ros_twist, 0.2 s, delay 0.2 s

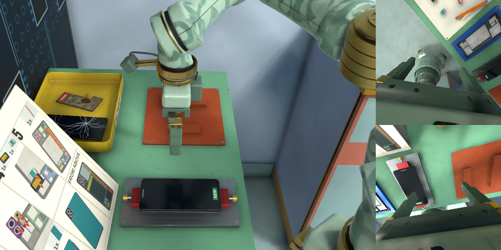R 336 -448 112, -1 0 -100, -57 -82 0, 110. L 410 -36 180, 0 0 -100, 0 -100 0, 110. Base. Camera 648 -7 612, -45 -58 -67, -81 58 4

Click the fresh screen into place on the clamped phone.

finished: true
